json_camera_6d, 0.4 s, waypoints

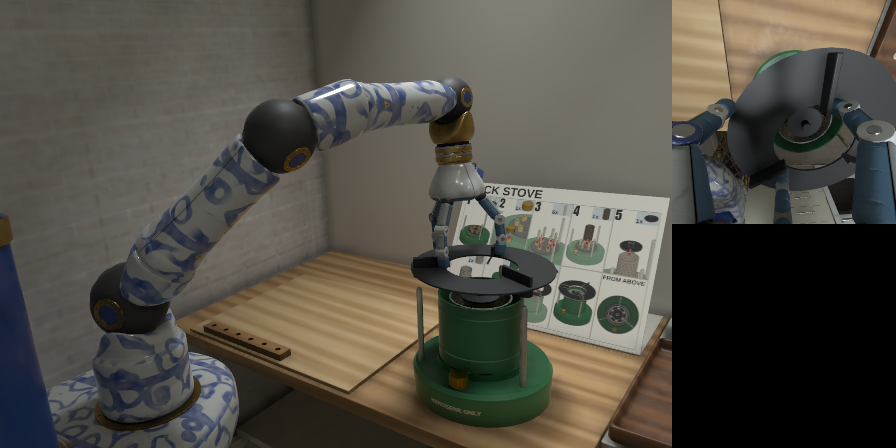R 213 44 963, 11 98 17, 41 11 -91, 113, tips 0 -68 147, 55 29 148, -56 29 148. Base. Camera 559, -7 -96 -27
{"arm": {"position": [0.213, 0.044, 0.963], "rotation": [0.905, -0.173, 0.388, 0.409, 0.108, -0.906], "gripper": 0.113, "thumb": [0.000, -0.068, 0.147], "index": [0.055, 0.029, 0.148], "middle": [-0.056, 0.029, 0.148]}, "base": [0.000, 0.000, 0.000]}

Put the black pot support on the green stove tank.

{"arm": {"position": [0.212, 0.048, 0.966], "rotation": [0.904, -0.184, 0.386, 0.407, 0.089, -0.909], "gripper": 0.098, "thumb": [0.000, -0.047, 0.148], "index": [0.046, 0.015, 0.148], "middle": [-0.045, 0.014, 0.148]}, "base": [0.000, 0.000, 0.000]}
